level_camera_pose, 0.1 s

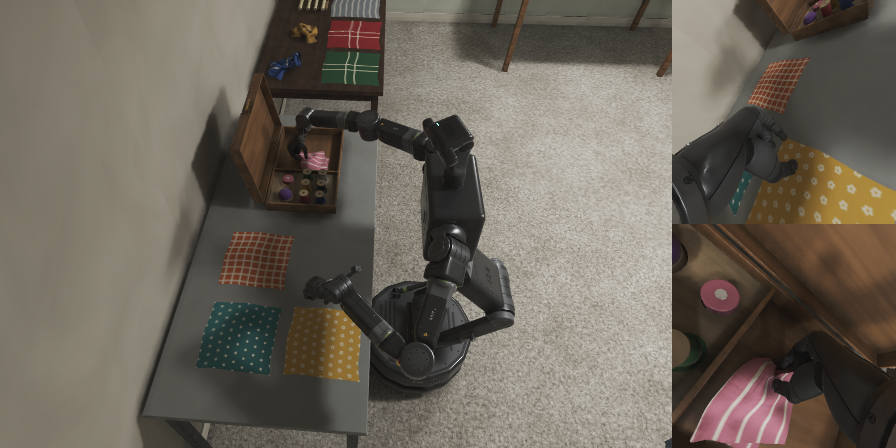R -182 1500 1586, 34 94 -3, -94 35 6, 10, tips 15 29 125, 15 65 125, 6 44 73, -10 40 64, -21 39 57. L -76 1414 802, 0 100 0, 72 0 -69, 21, tips 15 -22 125, 15 -72 126, 7 -44 74, -10 -40 66, -22 -39 60. Base. Camera 2336, -1 78 62, 100 2 0
R455875646534594497406535506010t500500500i500500500m500500500r500500500l500500500 L481853451500600500572500431021t500500500i500500500m500500500r500500500l500500500 B500500500

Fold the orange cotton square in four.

Rm500500501r500500502l500500501 L481853450500600500572500431021
